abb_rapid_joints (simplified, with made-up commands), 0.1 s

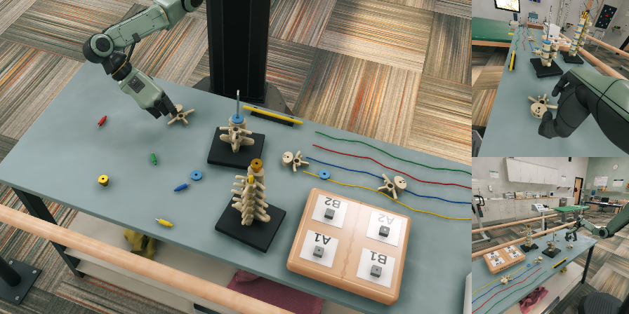R joints 31 24 72 45 -106 -62, 549 -103 57, -29 31 -91, 67 75 4, 26, tips 22 25 129, 22 88 130, 8 52 89, -14 48 79. Torso joints 675. Base. Camera 1452 271 1097, -58 -10 -81, -18 98 1
MoveAbsJ [30.6,24.0,71.8,45.4,-106.3,-61.6], v10, fine, tool0;
g_MoveTo 25.9;
Set_thumb [22.4,25.1,129.0];
Set_index [22.3,87.9,130.2];
Set_middle [8.3,52.2,88.9];
Set_ring [-13.5,48.2,79.2];
Set_torso [675.4];
Set_base [0.0,0.0,0.0];

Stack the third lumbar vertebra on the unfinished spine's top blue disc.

MoveAbsJ [30.2,21.4,74.2,45.3,-105.7,-61.4], v150, fine, tool0;
Set_thumb [22.3,24.6,129.1];
Set_middle [8.3,52.2,89.0];
